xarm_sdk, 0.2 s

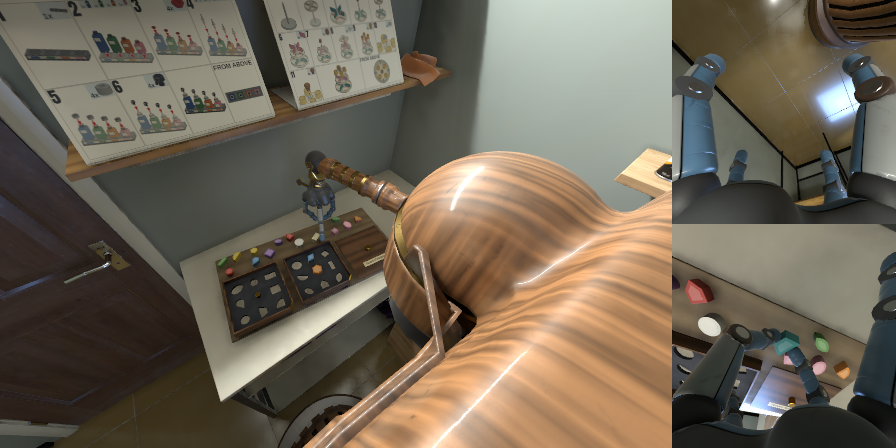R 662 -568 80, -2 2 -100, -64 -77 0, 21, tips 0 -20 179, 142 0 161, 0 21 179, -140 0 163. L 89 612 265, 0 0 -100, 0 -100 0, 195, tips 0 110 179, 110 0 179, 0 -110 179, -110 0 179. Base. Head -47 47. Camera 90 -59 856, 46 -50 -73, -73 -68 0
right.set_servo_cartesian([662.3, -568.1, 79.7, 180.0, 1.7, -40.0])
right.set_gripper_position(94)
right.move_thumb(0.0, -19.9, 178.8)
right.move_index(141.7, 0.0, 160.9)
right.move_middle(0.4, 21.2, 178.9)
right.move_ring(-140.4, 0.0, 162.6)
left.set_servo_cartesian([88.7, 612.4, 264.9, -180.0, 0.1, 0.0])
left.set_gripper_position(850)
left.move_thumb(0.0, 109.8, 178.8)
left.move_index(109.9, 0.0, 178.8)
left.move_middle(0.0, -109.9, 178.8)
left.move_ring(-109.9, 0.0, 178.8)
base.move(0.0, 0.0, 0.0)
head.move(-46.9, 47.0)

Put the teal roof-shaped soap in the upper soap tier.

right.set_servo_cartesian([655.3, -549.8, 86.7, 180.0, 2.3, -31.0])
right.set_gripper_position(85)
right.move_thumb(0.0, -19.1, 178.6)
right.move_index(141.8, 0.0, 160.6)
right.move_middle(-0.1, 20.9, 178.5)
right.move_ring(-143.5, 0.0, 159.7)
left.set_servo_cartesian([88.8, 612.3, 264.5, -180.1, 0.2, 0.0])
head.move(-46.8, 47.0)
